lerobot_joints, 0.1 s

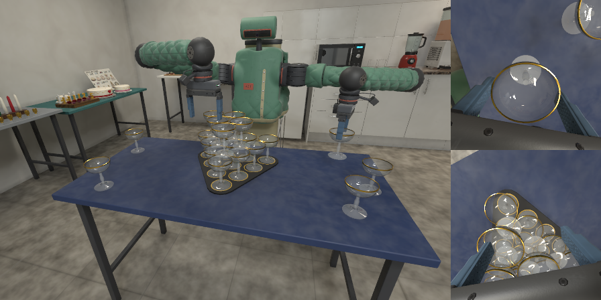R joints 107 28 -98 87 -75 91 -114, 852 -59 995, 0 0 -100, -14 -99 0, 102. L joints 89 75 -82 119 -87 96 -64, 637 437 888, 0 0 -100, 95 -31 0, 91. Torso joints 497. Base. Camera 1589 241 1220, -87 -27 -42, -28 96 -3
{"right_j1.pos": 107.3, "right_j2.pos": 28.1, "right_j3.pos": -97.8, "right_j4.pos": 86.5, "right_j5.pos": -75.0, "right_j6.pos": 91.0, "right_j7.pos": -114.3, "right_grip.pos": 93, "left_j1.pos": 89.0, "left_j2.pos": 74.9, "left_j3.pos": -82.2, "left_j4.pos": 119.3, "left_j5.pos": -87.4, "left_j6.pos": 95.8, "left_j7.pos": -63.7, "left_grip.pos": 83, "t1.pos": 496.8, "forward.pos": 0.0, "left.pos": 0.0, "turn_left.pos": 0.0}

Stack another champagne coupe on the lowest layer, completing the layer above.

{"right_j1.pos": 106.8, "right_j2.pos": 31.5, "right_j3.pos": -98.2, "right_j4.pos": 85.7, "right_j5.pos": -76.4, "right_j6.pos": 91.1, "right_j7.pos": -118.1, "right_grip.pos": 93, "left_j1.pos": 91.0, "left_j2.pos": 71.3, "left_j3.pos": -81.8, "left_j4.pos": 120.1, "left_j5.pos": -85.6, "left_j6.pos": 97.5, "left_j7.pos": -54.4, "left_grip.pos": 78, "t1.pos": 496.0, "forward.pos": 0.0, "left.pos": 0.0, "turn_left.pos": 0.0}
